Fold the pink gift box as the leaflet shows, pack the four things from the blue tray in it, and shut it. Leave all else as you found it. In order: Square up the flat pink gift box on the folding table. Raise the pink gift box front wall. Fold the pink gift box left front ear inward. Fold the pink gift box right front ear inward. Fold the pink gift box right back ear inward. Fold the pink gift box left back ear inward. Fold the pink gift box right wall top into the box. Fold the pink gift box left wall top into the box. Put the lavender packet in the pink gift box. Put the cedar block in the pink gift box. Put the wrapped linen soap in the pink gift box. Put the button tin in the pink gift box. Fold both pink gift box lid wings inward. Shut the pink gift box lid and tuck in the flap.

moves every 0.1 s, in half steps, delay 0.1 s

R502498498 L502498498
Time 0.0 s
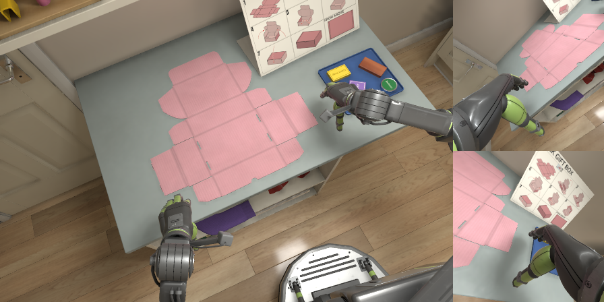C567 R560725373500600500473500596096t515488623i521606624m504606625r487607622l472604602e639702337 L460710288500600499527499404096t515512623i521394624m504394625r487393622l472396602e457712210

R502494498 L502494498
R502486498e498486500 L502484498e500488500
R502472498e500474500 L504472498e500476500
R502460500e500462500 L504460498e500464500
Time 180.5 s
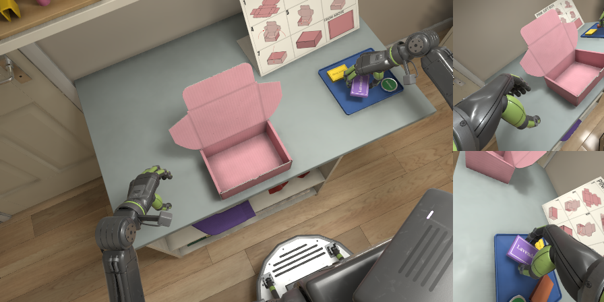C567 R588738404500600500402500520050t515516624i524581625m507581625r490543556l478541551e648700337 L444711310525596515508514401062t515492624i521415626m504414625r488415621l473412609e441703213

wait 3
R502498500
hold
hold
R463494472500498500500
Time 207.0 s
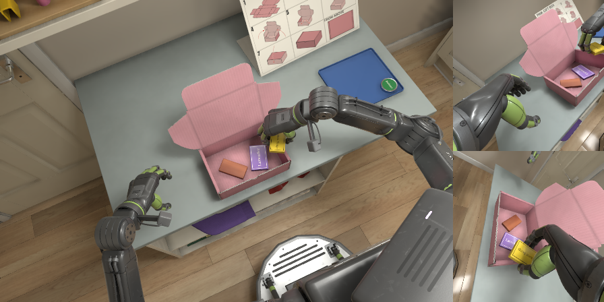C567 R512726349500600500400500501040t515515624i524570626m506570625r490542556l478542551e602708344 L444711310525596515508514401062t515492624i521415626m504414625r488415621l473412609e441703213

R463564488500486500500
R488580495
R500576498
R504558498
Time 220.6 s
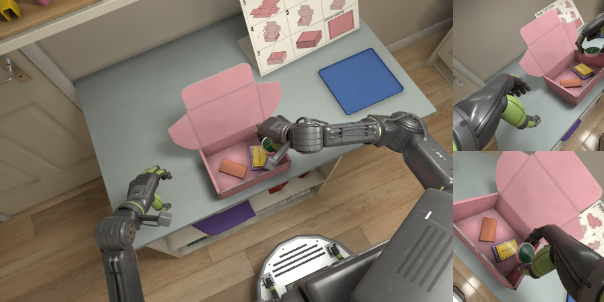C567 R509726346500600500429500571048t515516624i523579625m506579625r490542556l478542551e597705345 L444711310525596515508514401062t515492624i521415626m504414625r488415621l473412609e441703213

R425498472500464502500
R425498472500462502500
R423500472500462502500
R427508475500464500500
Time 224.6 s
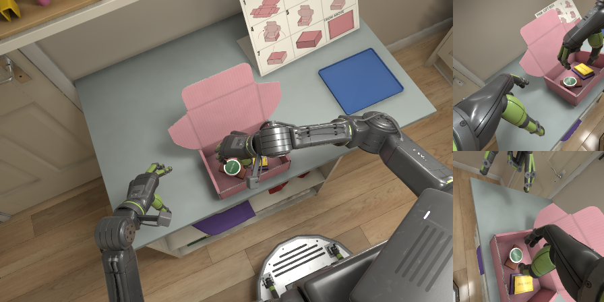C567 R491715329499600499407499537042t515518624i524575625m506575625r490540566l478539559e584698344 L444711310525596515508514401096t516512623i524394624m506394625r490460566l478461560e441703213

R576446546486518509500t500501500i500498500m500498500
R573454565483522511500t500507499i500495499m500495499r500500498l501500498
R571456571481522511500t500503500i500499500m500499500r500499500l501500500
R569456571481522511500t500499500i500501500r500500501
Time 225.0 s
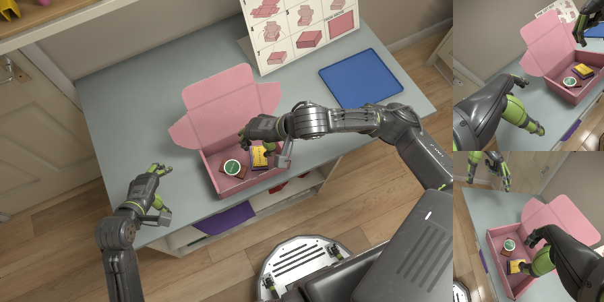C567 R507704339490599489414497550035t515522624i524572625m506572625r490540565l479539558e599698348 L444711310525596515508514401096t516512623i524394624m506394625r490460566l478461560e441703213

R569456571483522511500r500500501
R567460573483522511500
R562464577483524511500
R554472583481524513500
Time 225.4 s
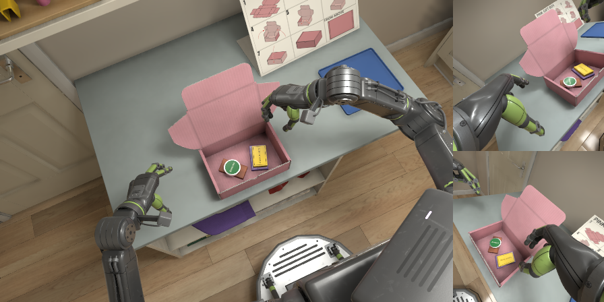C567 R520695355479595478423498564039t515519624i524574625m506573625r490540566l479539559e612697350 L444711310525596515508514401096t516512623i524394624m506394625r490460566l478461560e441703213

R544480586479526513500
R532492588479526513500
R520500587481526515500
R512508589481528515500
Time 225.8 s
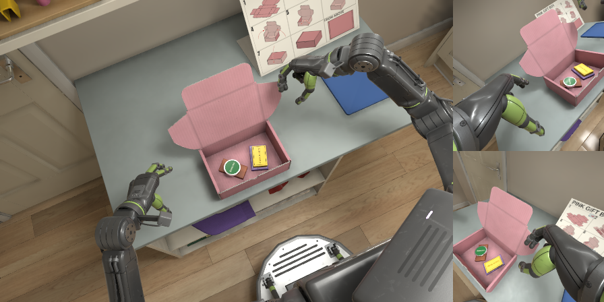C567 R527692374465588469437502578039t515519624i524574625m506573625r490540566l479539559e617697349 L444711310525596515508514401096t516512623i524394624m506394625r490460566l478461560e441703212

R510510589481528513500
R508512586481528513500
R508512584481526515500
R508512584481526515500
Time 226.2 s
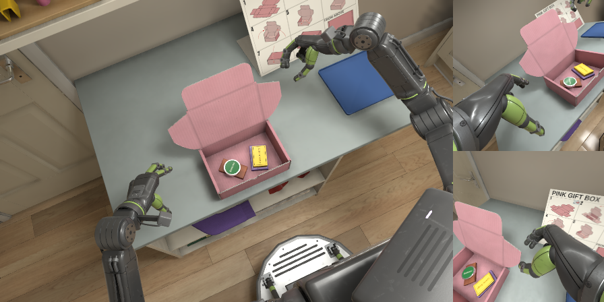C567 R528694393449579465453509588039t515519624i524574625m506573625r490540566l479539559e614697349 L444711310525596515508514401096t516512623i524394624m506394625r490460566l478461560e441703212

R508510586481528515500
R506510586481528513500
R506512584481528513500
R505508564485522511500
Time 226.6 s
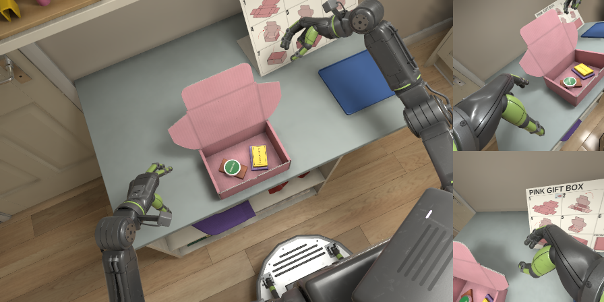C567 R528697413435567465470519593039t515519624i524574625m506573625r490540566l479539559e608693351 L444711310525596515508514401096t516512623i524394624m506394625r490460566l478461560e441703212

R505504530
hold
hold
hold
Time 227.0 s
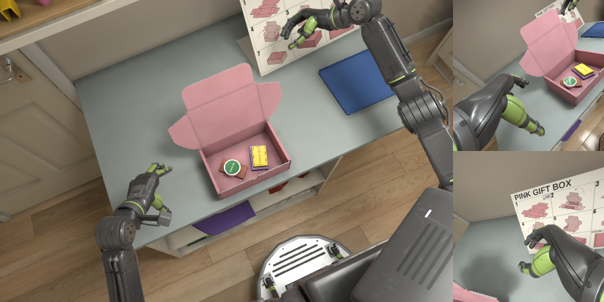C567 R528698419430563467476523594039t515519624i524574625m506574625r490540566l479539559e606692351 L444711310525596515508514401096t516512623i524394624m506394625r490460566l478461560e441703212

hold
hold
R502496500
hold
R504496498
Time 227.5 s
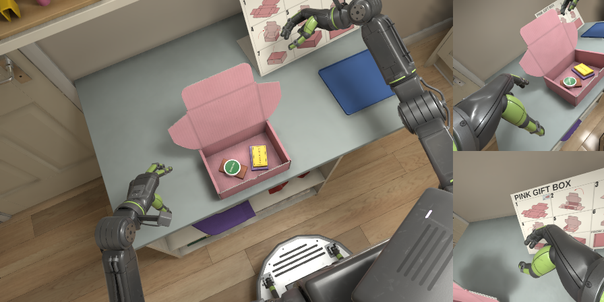C567 R528697419430563467476522594039t515519624i524574625m506574625r490540566l479539559e606692351 L444711310525596515508514401096t516512623i524394624m506394625r490460566l478461560e441703212

hold
hold
B499500500
B492505500
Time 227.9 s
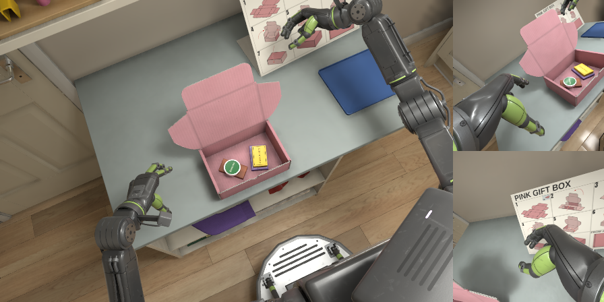C567 R528697419430563467476522594039t515519624i524574625m506574625r490540566l479539559e607692351 L444711310525596515508514401096t516512623i524394624m506394625r490460566l478461560e441703212

B479512500
B466519500
B458524501
B456526501
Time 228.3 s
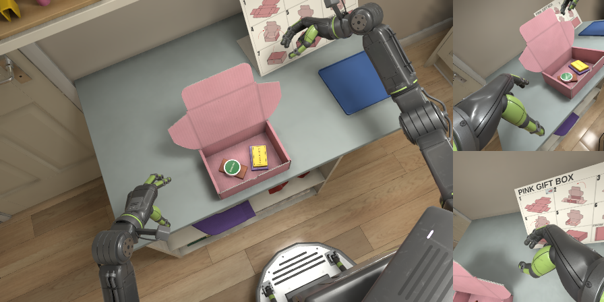C567 R527697405430563467476522594039t515519624i524574625m506574625r490540566l479539559e606692337 L443711295524596515508513401096t516512623i524394624m506394625r490460566l478461560e440703197

B461523501
B471517500
B486508500
hold
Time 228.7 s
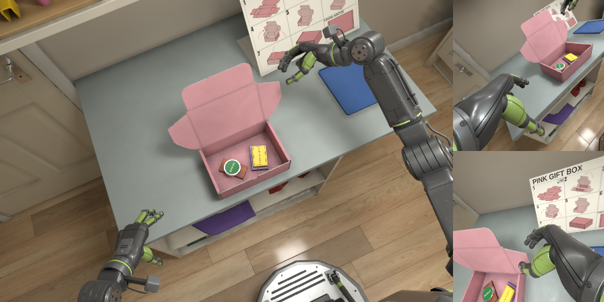C567 R525696387430564467476522595039t515519624i524574625m506574625r490540566l479539559e603692322 L440711278525596516508514401096t516512623i524394624m506394625r490460566l478461560e438703183

hold
hold
hold
hold
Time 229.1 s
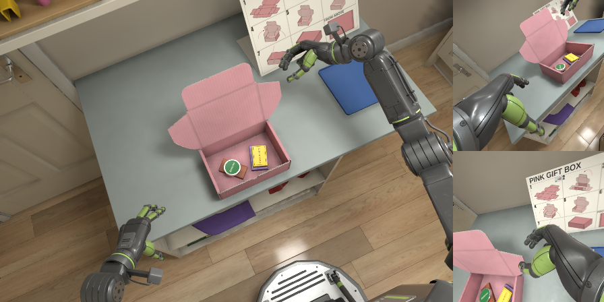C567 R525698391430563467476523594039t515519624i524574625m506574625r490540566l479539559e603692323 L441711282524596515508513401096t516512623i524394624m506394625r490460566l478461560e438703183

hold
hold
hold
hold
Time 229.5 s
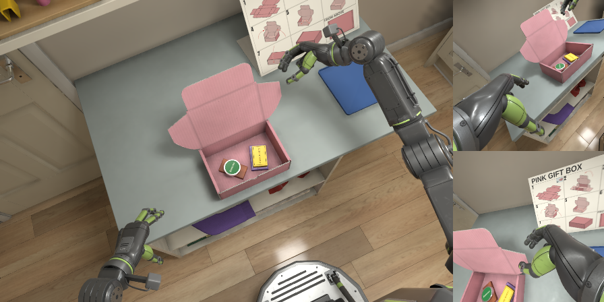C567 R525697390430563467476522594039t515519624i524574625m506574625r490540566l479539559e603692322 L440711280525596515508514401096t516512623i524394624m506394625r490460566l478461560e438703183

R488510493 L500492538498492490500t499496501i500502501m500502500
R477520487 L499488574497482478500t499484501i500512501m500512500e484500577
R480518491 L496486592495480474500e491510600
L496486592495480474500t500488500i500511500m500512500
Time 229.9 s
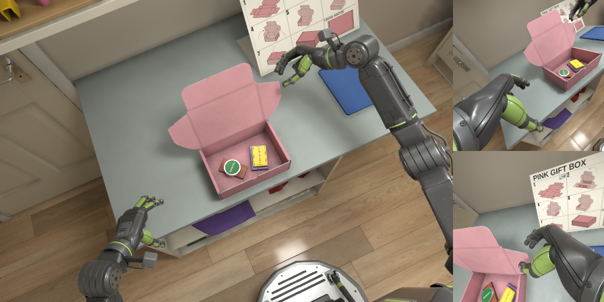C567 R521701389430563467476522594039t515519624i524574625m506574625r490540566l479539559e602694322 L440710293536592515519509402079t515499625i524405626m506404625r490460566l478461560e436704196

L498484592495478474500t500488500i500511500m500512500
L500486590495478474500t500486500i500512500m500512500
L500484588497478474500t500488500i500511500m500512500
L500486588497480474500t500497500i500510500m500511500
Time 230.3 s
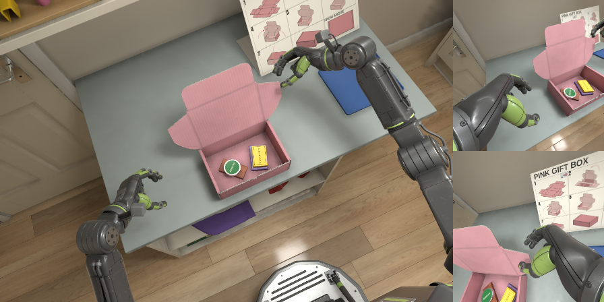C567 R521701389430563467476522594039t515519624i524574625m506574625r490540566l479539559e602694322 L440707314551584519535500406050t515484624i524419626m506419625r490460566l478461560e437704217

L498488590497480474500t500498500i500505500m500505500
L498488590497478474500t500502500i500501500m500501500
L498486590495478474500t501489498i500505499m500505498r500500499l501500499
L498486588495478476500t500498500i500502500m500502500r500499500l501500500
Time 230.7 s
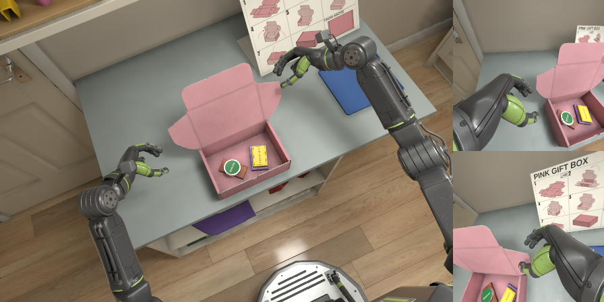C567 R521701389430563467476522594039t515519624i524574625m506574625r490540566l479539559e602694322 L439704334564573524547488413041t515481624i524425625m506425625r490460566l478461560e442700236

L498488588497478476500t501488498i499507499m500507499r500500499l500500499
L500490582497480476500t500503501i500499500m500499501r500500501l500499500
L502492550499486484500l500499500
L501496516500494496500l501500500
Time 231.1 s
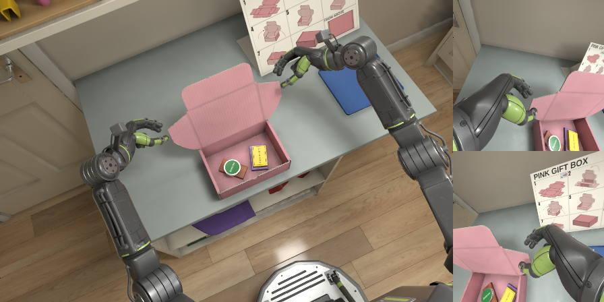C567 R521701389430563467476523594039t515519624i524574625m506574625r490540566l479539559e602694322 L439702351571563531555477420036t515478624i523427625m506427625r490460566l479460559e448693250

hold
Lm500499500
hold
hold
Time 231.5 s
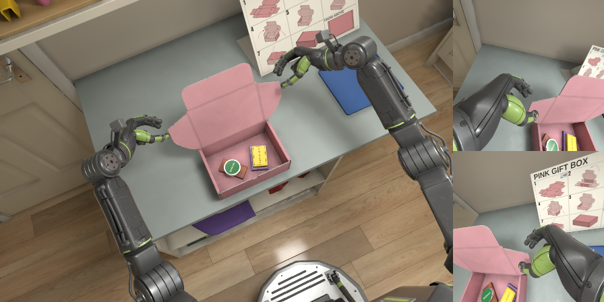C567 R521701389430563467476522594039t515519624i524574625m506574625r490540566l479539559e602694322 L439702351571563532556478420039t515480625i524426625m506426625r490460566l479461559e448693250

L500498498
R500498496
L500496498
L502496498
hold
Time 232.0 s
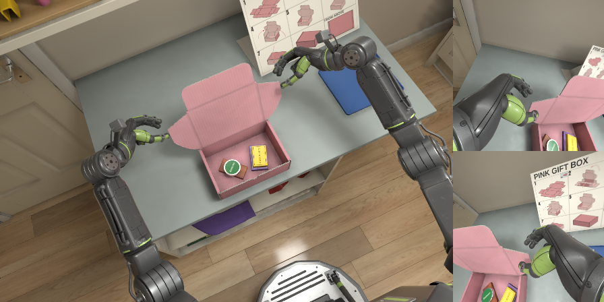C567 R521701389430563467476522594039t515519624i524574625m506574625r490540566l479539559e602694322 L439702351571563532556478420039t515480625i524426625m506426625r490460566l479461559e448692250

hold
R488510493t500505500i500496500m500496500 L520508511
R474524491 L537518522500498500500t500494500i500504500m500505500
R471528489t500505500i500496500m500496500 L543526522
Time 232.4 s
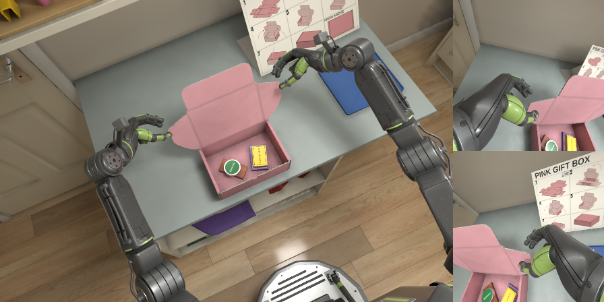C567 R518703388430563467476522594033t515523624i524571625m506571625r490540566l479539559e600695321 L442704354571563532556478420037t515479625i524427625m506427625r490460566l479461559e450694251

R475524487t500504500i500496500m500496500 L537528516t500494500i500504500m500505500
R485512487t500504500i500496500m500496500 L524516507t500495500i500504500m500505500
R496502494t500504500i500496500m500496500 Li500504500m500505500
Rt501508498i500497499m500496499r500500499l500500499 Lt500499500i500502500m500501500
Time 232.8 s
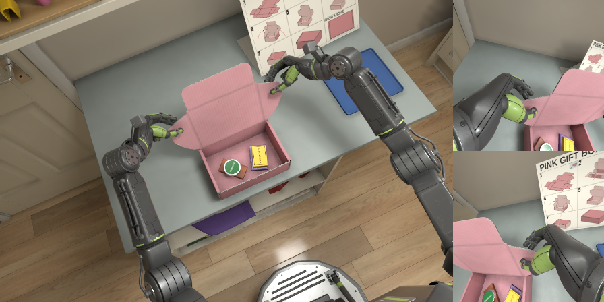C567 R514707386430563467476522594023t515528624i524566625m506566625r490540566l479539559e599697320 L447708356570563532557478421023t515472625i524433625m506434625r490460566l479461559e452697252

Rt500503500i500496500m500496500r499500500l500499500 Lt500492498i500503500m500504499r500500499l500500499
Rt500502501m500496501 Lt500495500i500504500m500505500l500500501
Rt499501501i500497501m500496501l500500501 Li500504500
Rt500504500i500496500m500495500 Lt500498500i500504500m500505500
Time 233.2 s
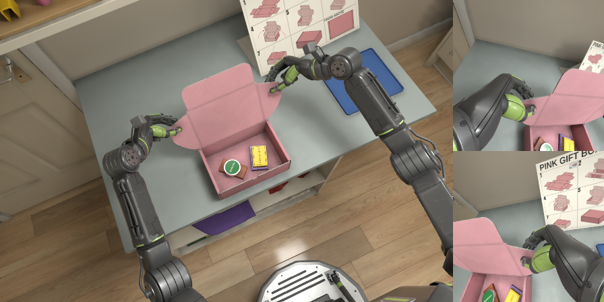C567 R515707386430563467476522594015t515532625i524562625m506561626r490540566l479539560e599697320 L447708356570563532557478421014t515467624i524437625m506439625r490460566l479461560e452697252

Rt500505500i500495500m500494500 Lt500496500i500504500m500505500
Rt500505500i500495500m500495500r501500500 Lt500496500i500505500m500505500
Rt500505500i500495500m500495500 Lt499496500i500505500m500505500l500500499
Rt500505500i500495500m500495500 Lt499496500i500505500m500505500
